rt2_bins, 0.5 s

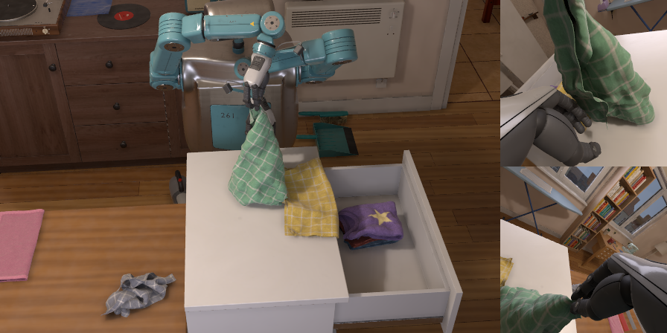R 418 38 493, 7 -5 -100, 83 -55 9, 0, tips 14 38 125, 22 51 126, 5 50 126. L 351 37 312, 14 -30 -94, -63 -76 15, 26, tips 15 -26 124, 21 -67 125, 5 -67 125. Base. Camera 1986 -29 1600, -76 2 -65, 5 100 -2

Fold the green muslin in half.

0 128 130 129 128 127 123 255 128 128 128 128 128 128 128 128 128 129 119 127 124 115 148 185 128 128 128 128 128 128 128 128 128 128 128 128
